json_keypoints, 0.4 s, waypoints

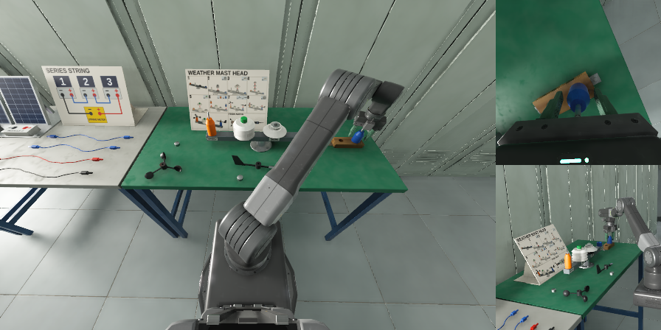R 541 -545 56, 9 -4 -100, -43 -90 -1, 60. Base. Head 0 50. Camera -91 -3 588, 64 0 -77, 0 -100 0
{"arm": {"points": [530.0, -540.8, 174.9, 558.3, -509.3, 55.8, 523.6, -581.2, 55.3]}, "base": [0.0, 0.0, 0.000], "head": [0.000, 0.871]}

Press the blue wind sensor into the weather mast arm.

{"arm": {"points": [529.8, -540.4, 176.0, 550.2, -527.3, 56.8, 532.9, -563.2, 56.5]}}
